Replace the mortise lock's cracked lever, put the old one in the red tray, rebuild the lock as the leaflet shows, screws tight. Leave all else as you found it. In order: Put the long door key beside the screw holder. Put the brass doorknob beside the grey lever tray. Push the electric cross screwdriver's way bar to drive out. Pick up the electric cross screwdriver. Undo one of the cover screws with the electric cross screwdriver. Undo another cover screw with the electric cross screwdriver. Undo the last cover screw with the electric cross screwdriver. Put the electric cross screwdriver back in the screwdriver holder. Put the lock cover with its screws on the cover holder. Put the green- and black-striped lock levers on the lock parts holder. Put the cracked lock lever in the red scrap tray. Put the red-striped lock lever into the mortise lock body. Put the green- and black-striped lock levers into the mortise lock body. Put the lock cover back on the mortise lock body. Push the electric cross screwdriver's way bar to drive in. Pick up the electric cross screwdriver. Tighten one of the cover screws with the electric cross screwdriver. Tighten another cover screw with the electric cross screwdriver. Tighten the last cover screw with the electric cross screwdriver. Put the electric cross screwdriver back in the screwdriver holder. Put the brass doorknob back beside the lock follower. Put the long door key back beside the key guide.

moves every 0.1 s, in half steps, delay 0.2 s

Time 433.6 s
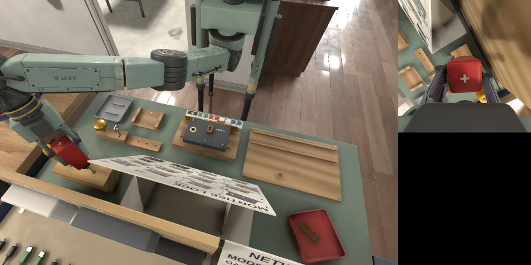C557 R415626312521595478426501433042e481597359

R503468501500534500500
R503474501502530499500
R502478499502524499500
R500474500500522500500
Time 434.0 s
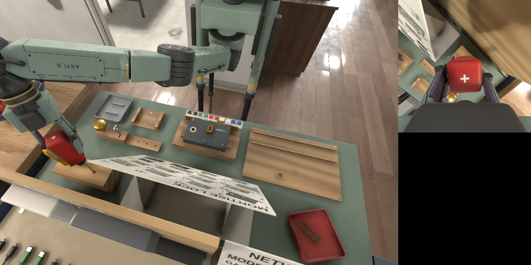C557 R415620312514596474411501454042e485593358

R504470503500524500500
R516474512500526500500
R531484524500526500500
R553492542501528502500
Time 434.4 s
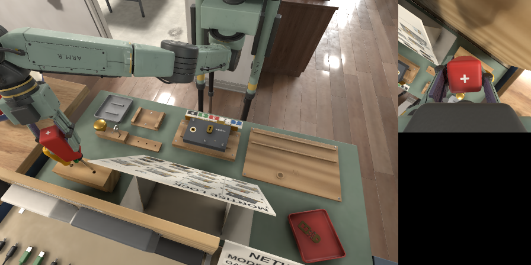C557 R417614313509596472403501474042e490589358

R574498560501530502500
R584502566502530499500e613502470
R585504568504532498500e604516473
R585504568504532498500
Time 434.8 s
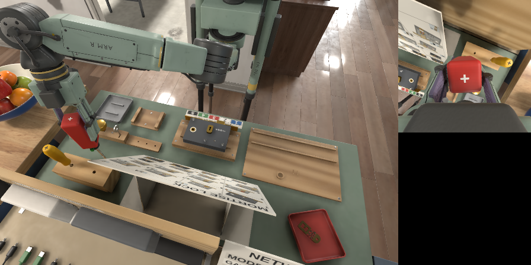C557 R431614325501595470400500496042e514587352

R586502569502532499500
R585502568504528498500
R587504564504524498500
R588504561504518498500e589510513
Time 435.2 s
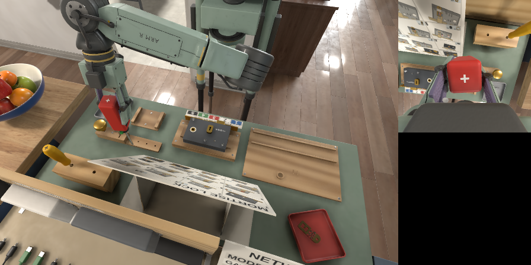C557 R449615340494595470402500520042e536590350

R593502561502514499500e588508518
R593500558
R594502556
R592502552e578514530
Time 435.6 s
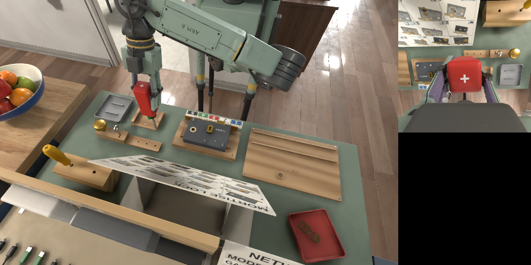C557 R468616353491595471405500531042e555593353

R594500551e584510541
R585500547e584500554
R569502538e571500550
R547506527e544508531
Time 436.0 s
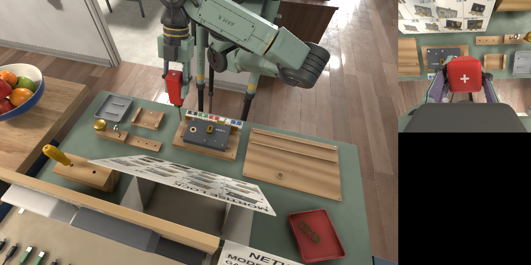C557 R486616362491595471405500530042e569595358

R524510514502500499500e522512511
R509510504e512502509
R503506501e512494514
Re508494510
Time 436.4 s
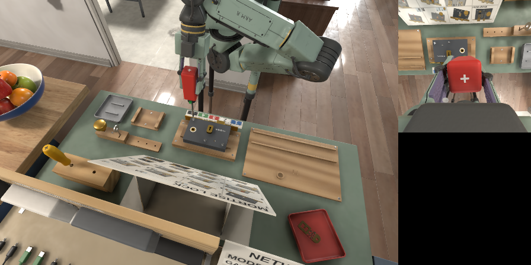C557 R494618367492596472405501531042e579596366

hold
hold
hold
R499504503
R497510504
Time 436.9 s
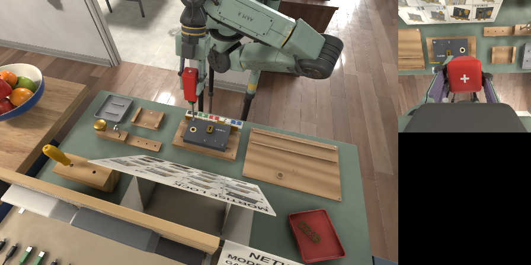C557 R494619367492596472405501530042e581596368

R499514503
R501514502
R500510500
R500512500
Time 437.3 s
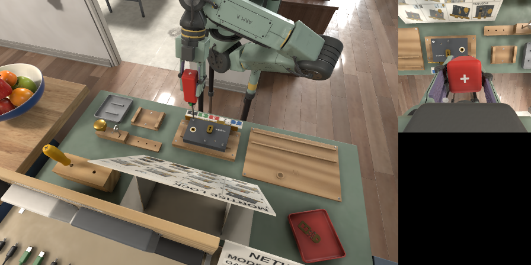C557 R494622368492596472405501530042e581596367

hold
hold
R499514498
hold
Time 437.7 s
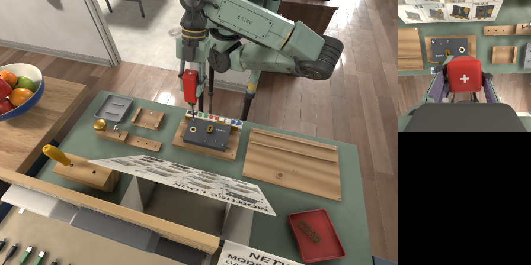C557 R494622368492595471405501530042e581597367

hold
hold
hold
hold
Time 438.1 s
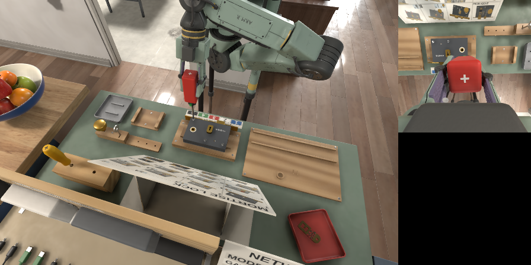C557 R494622368492595471405501530042e581597367

R500514500
hold
hold
hold
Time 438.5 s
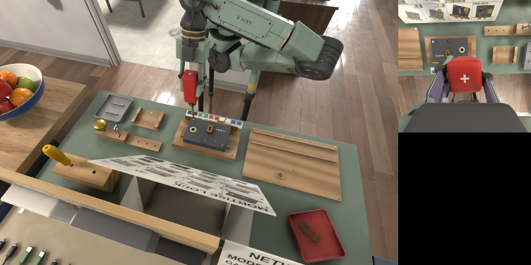C557 R494622368492595471405501530042e581597367

hold
hold
R499514498
hold
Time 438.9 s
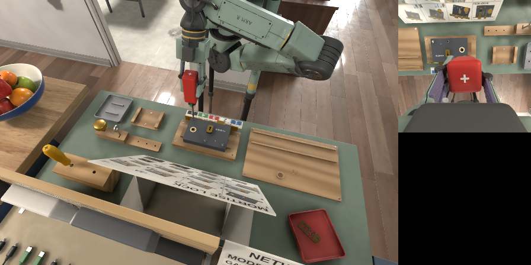C557 R494622368492595471405501530042e581597367

hold
hold
hold
hold
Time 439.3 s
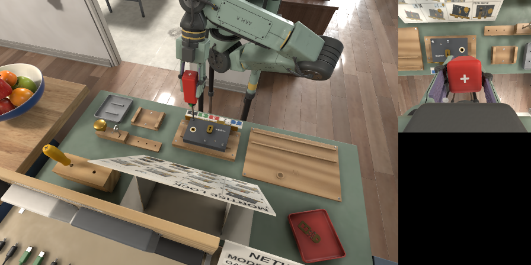C557 R494623368492595471405501530042e581597367

hold
hold
R500512500
hold
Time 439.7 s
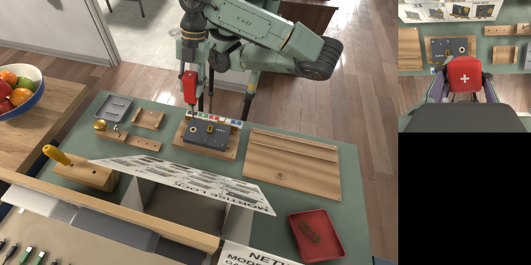C557 R494623368492595471405501530042e581597367

hold
hold
hold
hold
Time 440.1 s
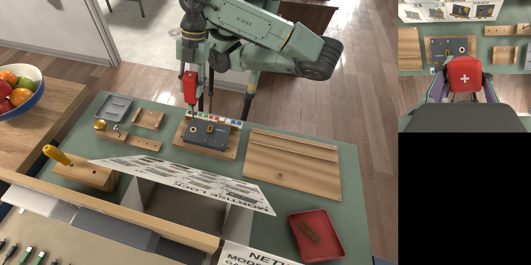C557 R494623368492595471405501530042e581597367

hold
R499510498
hold
hold
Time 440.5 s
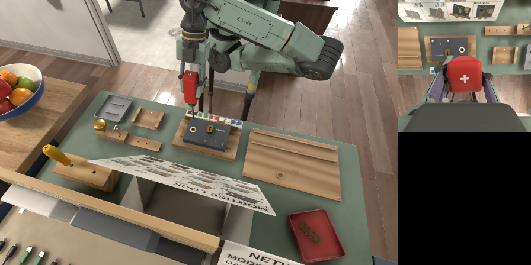C557 R494623368492595471404501529042e582597367

hold
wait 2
R500498500502506499500
R502484499502508499500
R504468495
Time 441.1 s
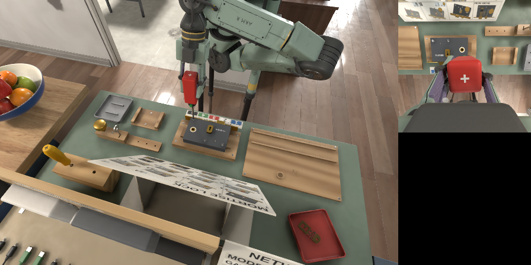C557 R494623368492596471404501528042e581597367

R507456487e503492505
R517454468496506502500e519486526
R527452446e526490531
R538466431e525504521
